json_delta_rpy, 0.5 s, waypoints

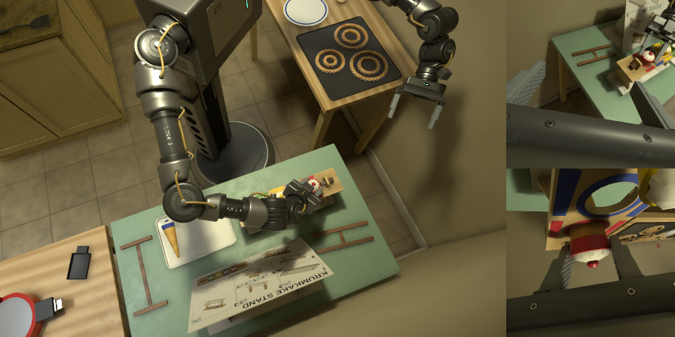R 566 -225 163, 12 76 -63, -99 15 0, 47. L 731 57 326, 16 -85 -50, -98 -19 0, 110. Base. Camera 587 -596 1149, -22 30 -93, 86 52 -3

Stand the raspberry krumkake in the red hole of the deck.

{"right": {"position": {"x": 0.2, "y": -0.1, "z": -6.3}, "rotation": {"roll": 0.2, "pitch": -0.5, "yaw": 0.0}, "grip": 0.57}, "left": {"position": {"x": -0.4, "y": 0.0, "z": 0.2}}}
